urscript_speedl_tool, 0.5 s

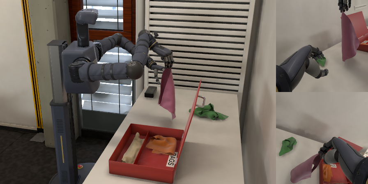R 180 565 1799, 24 97 2, 84 -20 -51, 0, tips 13 48 120, 21 53 125, 4 54 124, -13 51 122, -28 52 110. L 170 753 2053, 20 79 -58, -75 51 42, 49, tips 14 -15 124, 21 -79 126, 4 -79 125, -12 -79 122, -28 -82 109. Base. Camera 1747, 0 38 93, 100 0 0

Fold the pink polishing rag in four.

speedl(in_tool([0.002, 0.014, -0.008, -0.01, -0.07, 0.43]), a=5) # right
rq_move(255) # right
set_thumb([0.000, 0.000, 0.000]) # right
set_index([0.000, 0.000, 0.000]) # right
set_middle([0.000, 0.000, 0.000]) # right
set_ring([0.000, 0.000, 0.000]) # right
set_little([0.000, 0.000, 0.000]) # right
speedl(in_tool([0.010, 0.008, 0.006, 0.01, 0.00, -0.11]), a=5) # left
rq_move(125) # left
set_thumb([0.000, 0.000, 0.000]) # left
set_index([0.000, 0.000, 0.000]) # left
set_middle([0.000, 0.000, 0.000]) # left
set_ring([0.000, 0.000, 0.000]) # left
set_little([0.000, 0.000, 0.000]) # left
set_base([0.000, 0.000, 0.000])
